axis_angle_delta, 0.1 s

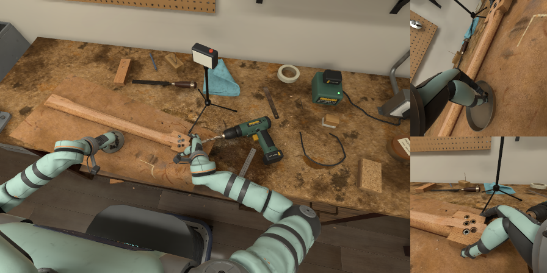R 423 -39 24, 16 69 -71, 97 -23 1, 67, tips 12 -1 105, 18 79 106, 3 78 106. L 376 233 18, 15 16 -98, -90 42 -7, 0, tips 12 -31 105, 13 -48 106, 5 -37 62. Base. Camera 119 -211 750, 44 12 -89, 20 -98 -4

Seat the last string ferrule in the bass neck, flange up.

right position: 0.0 0.0 0.1; rotation: -0.33 -0.92 0.21 0.2; gripper: 5.2; thumb: 0.2 2.6 0.0; index: -0.1 -1.9 0.0; middle: 0.1 -0.8 -0.1
left position: 0.0 0.0 0.0; rotation: 0.38 -0.29 -0.88 0.1; thumb: 0.1 -0.3 -0.1; index: 0.1 0.3 -0.1; middle: 0.0 0.0 -0.1
base: 0.0 0.0 0.0
